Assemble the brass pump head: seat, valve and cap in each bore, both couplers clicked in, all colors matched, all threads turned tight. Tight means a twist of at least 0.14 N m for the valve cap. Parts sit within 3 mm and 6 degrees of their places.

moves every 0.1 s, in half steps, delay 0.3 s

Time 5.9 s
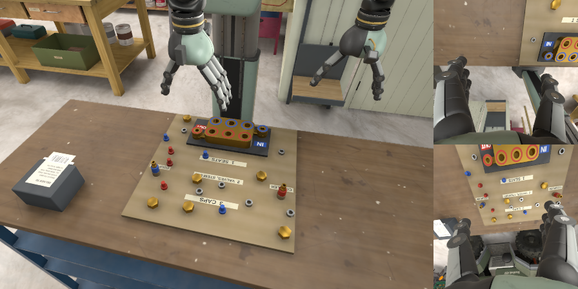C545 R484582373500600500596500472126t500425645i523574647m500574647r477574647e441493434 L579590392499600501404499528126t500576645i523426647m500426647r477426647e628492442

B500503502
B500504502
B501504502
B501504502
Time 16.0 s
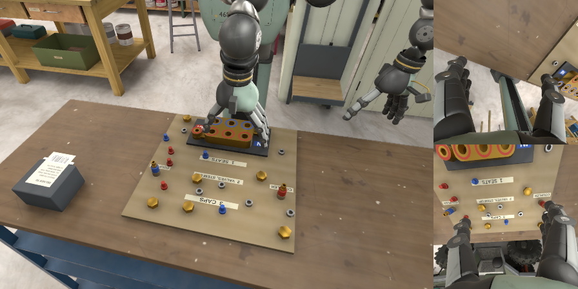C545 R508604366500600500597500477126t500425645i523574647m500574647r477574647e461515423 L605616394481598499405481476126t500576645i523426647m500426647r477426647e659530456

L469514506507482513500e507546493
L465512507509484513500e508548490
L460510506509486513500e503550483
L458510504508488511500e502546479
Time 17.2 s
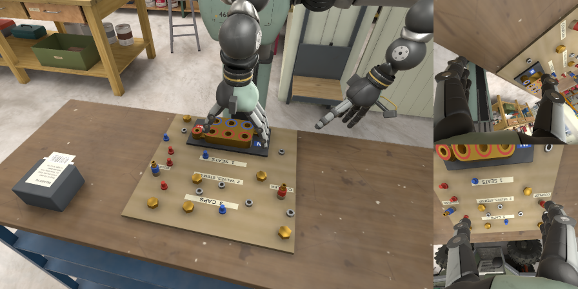C545 R508604365500600500597500477126t500425645i523574647m500574647r477574647e461515423 L580623396459591507422469445126t500576645i523426647m500426647r477426647e659554446

Re504500499 L462492501505496495500e479498455
L468492502505496493500e482492459
Re506504501 L473490499505496493500e480486459
L477488498504496491500e478478461
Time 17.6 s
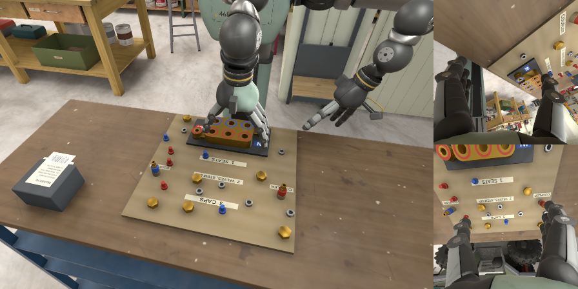C545 R508604365500600500597500477126t500425645i523574647m500574647r477574647e461515423 L571622396460591510423473442126t500576645i523426647m500426647r477426647e656555437

L484488499502496489500e477478466
L487488498502496487500e477474466
L491488498502494487500e482472471
L497486494500494488500e481466477
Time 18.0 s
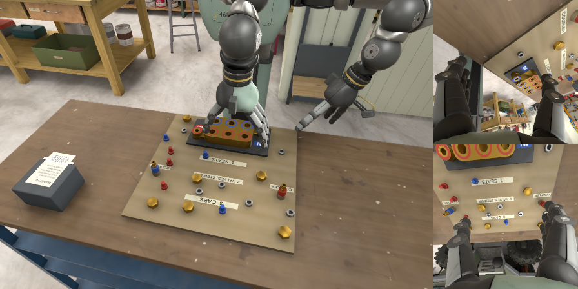C545 R508604365500600500597500477126t500425645i523574647m500574647r477574647e461515423 L567620395466593512424480439126t500576645i523426647m500426647r477426647e651551429

L503486493499494486500e484464479
L505486493497492486500e482462483
L507486495497492486500e481462485
L511484494497492486500e481464487
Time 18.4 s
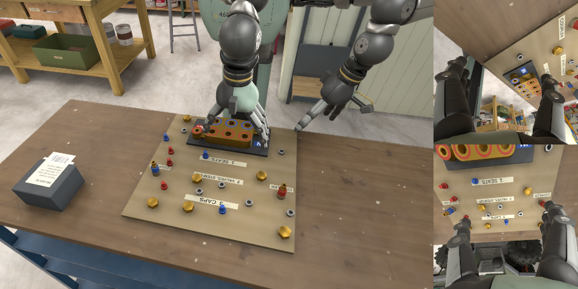C545 R508604365500600500597500477126t500425645i523574647m500574647r477574647e461515423 L567617393475596511425488435126t500576645i523426647m500426647r477426647e647544424

L513484493497490486500e484464491
L515484493495490487500e484466493
L515484493495490487500e487468494
L515484493496492489500e487468496
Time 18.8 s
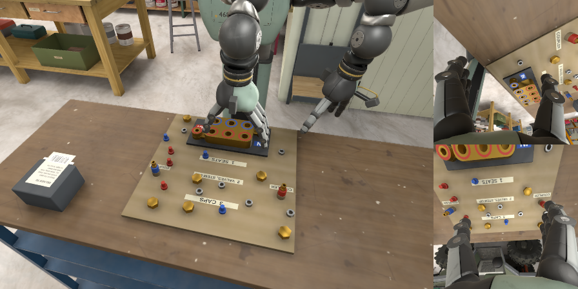C545 R508604365500600500597500477126t500425645i523574647m500574647r477574647e461515423 L570615391485599507429494430126t500576645i523426647m500426647r477426647e644536422

L515486495496492491500e488470500
L515486495496492491500e490474500
L514488497496492491500e490478500
L512488498497494493500e490480500
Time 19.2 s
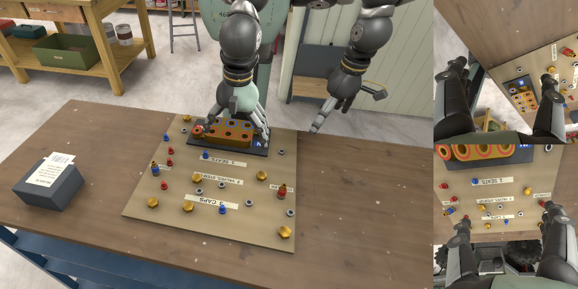C545 R508604365500600500597500477126t500425645i523574647m500574647r477574647e461515423 L574612389493600503433498426126t500576645i523426647m500426647r477426647e642529422

L510490498499496494500e492482500
L508490498499496496500e494486499
L504494499497496496500e496492499
L502496502e496494499
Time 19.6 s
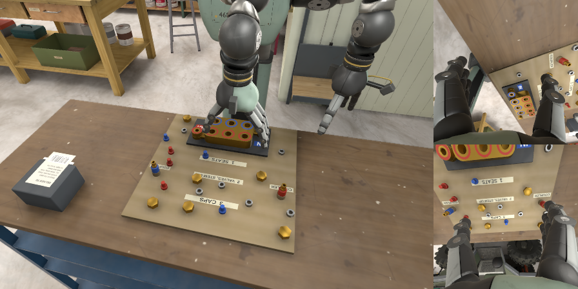C545 R508604365500600500597500477126t500425645i523574647m500574647r477574647e461515423 L577610388498600501437500422126t500576645i523426647m500426647r477426647e641524423

L500496502
hold
hold
hold
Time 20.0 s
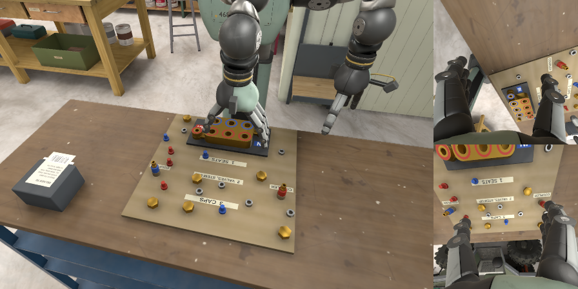C545 R508604365500600500597500477126t500425645i523574647m500574647r477574647e461515423 L578609387500600500438500421126t500576645i523426647m500426647r477426647e640523423

hold
hold
L497496505
L497496507
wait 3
Li500498499r500498499
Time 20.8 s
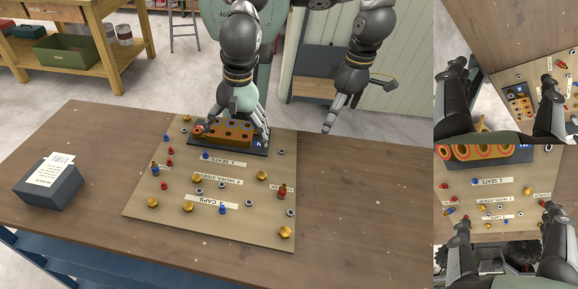C545 R508604365500600500597500477126t500425645i523574647m500574647r477574647e461515423 L578609388500600500438500421126t500576645i523426647m500426647r477426647e641523423

Li500490495r500490495
Li500486493r500486493
L498498502i500480489r500480489
Li500485491r500485491
Li500487491r500487491
Li500490492r500490492
